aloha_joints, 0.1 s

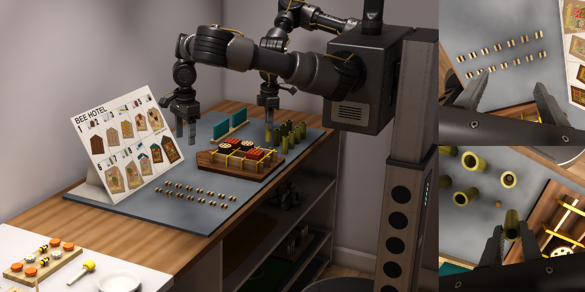R joints 103 10 -113 117 -66 2 157, 423 -87 877, 0 0 -100, -61 79 0, 23. L joints 117 45 -122 105 -74 15 27, 510 361 959, 0 0 -100, 87 -50 0, 68. Torso joints 697. Base. Camera -487 1998 1681, 44 -82 -36, -88 -47 0
[2.040, 0.792, -2.121, 1.832, -1.288, 0.259, 0.464, 0.61, 1.805, 0.180, -1.981, 2.048, -1.145, 0.042, 2.744, 0.21, 0.697, 0.000, 0.000, 0.000]

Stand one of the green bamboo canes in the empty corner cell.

[2.040, 0.792, -2.121, 1.834, -1.288, 0.259, 0.465, 0.61, 1.822, 0.060, -1.921, 1.987, -1.171, 0.100, 2.816, 0.16, 0.697, 0.000, 0.000, 0.000]
